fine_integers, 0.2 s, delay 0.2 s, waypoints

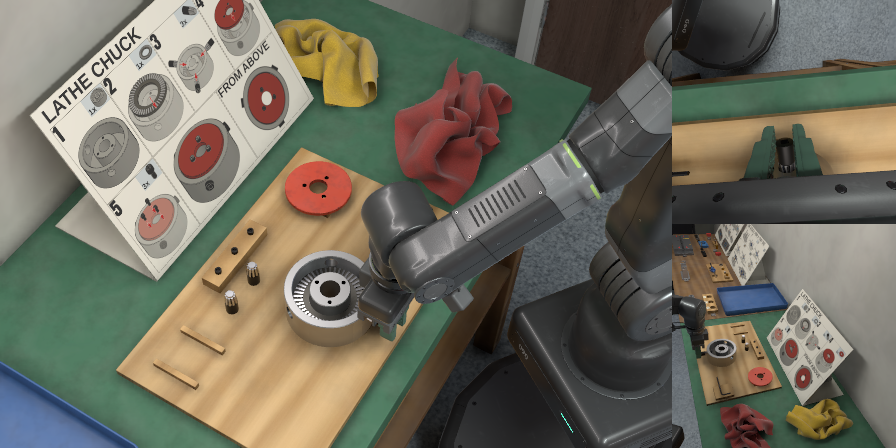R 398 -84 54, 0 0 -100, 82 58 0, 17. Camera 715 489 1147, -23 -55 -80, -92 39 -1
39755,-8374,5437,-14445,-27869,-2,1668

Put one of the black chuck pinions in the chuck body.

40440,-9319,5437,-14454,-27868,14,0
